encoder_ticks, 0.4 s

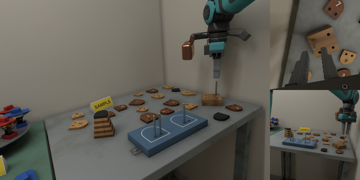R joints 3 3 101 0 75 -59, 681 -35 112, 0 1 -100, -83 56 0, 22. Camera 93 328 263, 96 -7 -28, -10 -99 -11
2086,2082,3203,2052,2905,1372,22

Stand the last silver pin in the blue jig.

2086,2084,3208,2049,2895,1373,23
